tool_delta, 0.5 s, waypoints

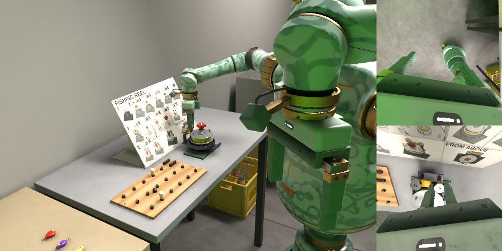R -10 568 1396, 0 100 0, 22 0 98, 23. L 142 269 393, 0 100 0, -29 0 96, 110. Base. Camera 670, -1 38 92, 100 4 0

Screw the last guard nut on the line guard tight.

R500500501500500617487 L500500500 B500500500
